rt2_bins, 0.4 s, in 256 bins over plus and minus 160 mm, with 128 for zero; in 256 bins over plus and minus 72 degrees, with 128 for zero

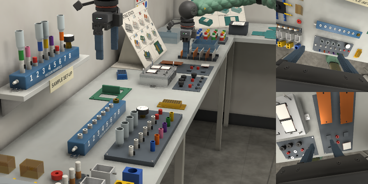R 637 -336 102, 0 0 -100, 5 -100 0, 52. L 693 556 329, 0 0 -100, 0 -100 0, 110. Base. Camera 195 1803 678, 29 -90 -34, -95 -31 0

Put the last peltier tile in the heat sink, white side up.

0 92 72 108 128 128 131 134 128 128 128 128 128 128 0 128 128 128
